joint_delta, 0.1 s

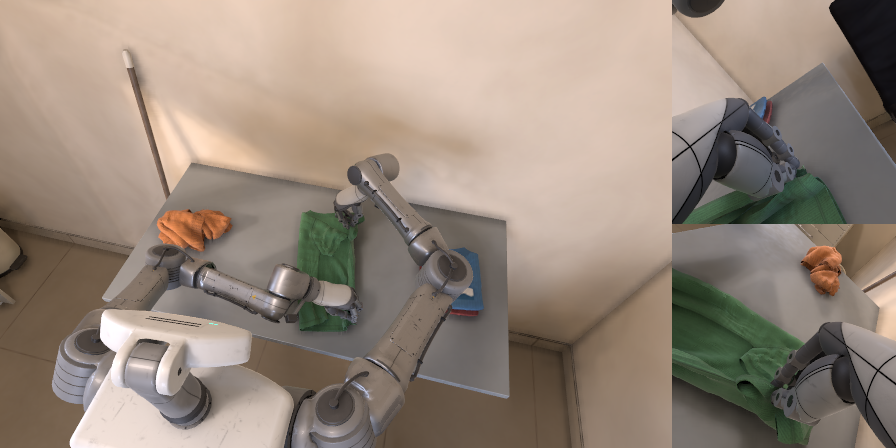R joints 75 42 -58 78 101 -80 -49, 712 -137 115, 2 -18 -98, -12 97 -19, 0, tips 19 50 132, 26 62 137, 6 58 135, -12 53 132. L joints 56 25 -78 120 31 -46 34, 443 -188 38, 6 -31 -95, -18 93 -31, 0, tips 19 -52 131, 26 -60 136, 5 -58 136, -11 -52 132. Torso joints 712. Base. Camera -61 -253 1104, 60 13 -79, 22 -97 1

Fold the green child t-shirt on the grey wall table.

R514470489497492481483501t503529485i495475489m500490495r500500500 L474509509509474518498500t503475486i495523489m501510494r500500500 B500500500
